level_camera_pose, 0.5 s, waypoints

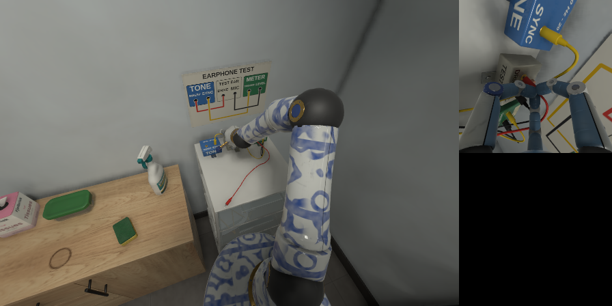R 6 622 673, -17 64 75, -11 -77 63, 1, tips 0 -7 129, 9 4 133, -9 4 133. Base. Head -9 48. Camera 694, 0 74 67, 100 0 0
R501656418483564575489423563001t500500500i500500500m500500500 B500500500 E500500

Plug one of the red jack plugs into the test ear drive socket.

R501660418483564575489424564000t500505497i484492488m516492488 E499500
